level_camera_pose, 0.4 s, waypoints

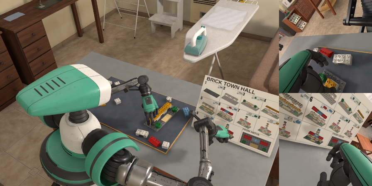R 287 1046 851, 0 100 0, 88 0 48, 19, tips 17 23 106, 17 70 108, 6 43 74, -10 40 66, -21 39 60. L -36 1072 1055, 0 100 0, -26 0 97, 61, tips 15 -8 124, 24 -81 125, 6 -86 125, -10 -40 66, -21 -39 60. Base. Camera 1148, -5 64 77, 100 8 0
R572761463500600500588500548019t500500500i500500500m500500500r500500500l500500500 L491768514500600500474500597061t500500500i500500500m500500500r500500500l500500500 B500500500

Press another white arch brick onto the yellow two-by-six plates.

Rt500499500i500501500m500500501 L484769503500600500523500597048t500493500i500505500m500508500l500501500
